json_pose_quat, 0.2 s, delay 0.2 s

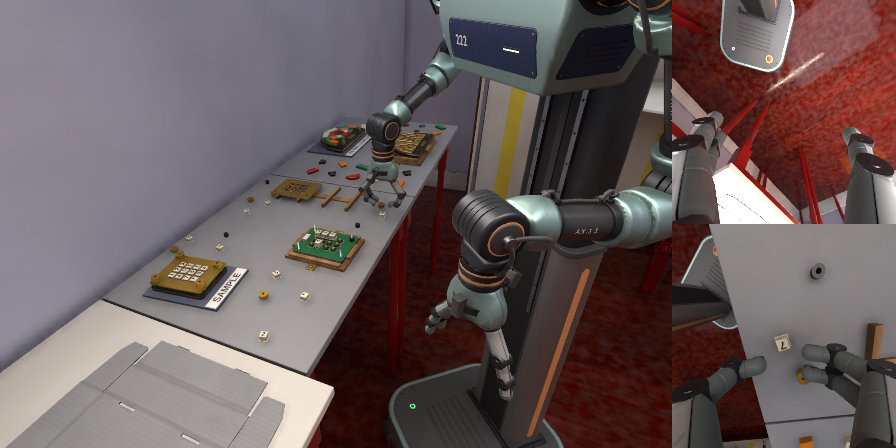R 157 -361 37, 0 0 -100, 69 -72 0, 34, tips 0 -26 130, 12 25 130, -12 25 130. L 262 249 115, 0 0 -100, -21 98 0, 126, tips 0 75 145, 12 -74 147, -12 -74 147. Base. Camera 546 602 621, -21 -82 -53, -96 28 -6
{"right": {"position": [0.157, -0.361, 0.037], "rotation": [0.001, -0.928, -0.372, -0.002], "gripper": 0.034, "thumb": [0.000, -0.026, 0.130], "index": [0.012, 0.025, 0.130], "middle": [-0.012, 0.025, 0.130]}, "left": {"position": [0.262, 0.249, 0.115], "rotation": [0.000, -0.107, 0.994, 0.001], "gripper": 0.126, "thumb": [0.000, 0.075, 0.145], "index": [0.012, -0.074, 0.147], "middle": [-0.012, -0.074, 0.147]}, "base": [0.000, 0.000, 0.000]}

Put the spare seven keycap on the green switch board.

{"right": {"position": [0.157, -0.361, 0.027], "rotation": [0.002, -0.930, -0.367, -0.002], "gripper": 0.024, "thumb": [0.000, -0.021, 0.129], "index": [0.012, 0.020, 0.130], "middle": [-0.012, 0.021, 0.130]}, "left": {"position": [0.262, 0.250, 0.116]}}
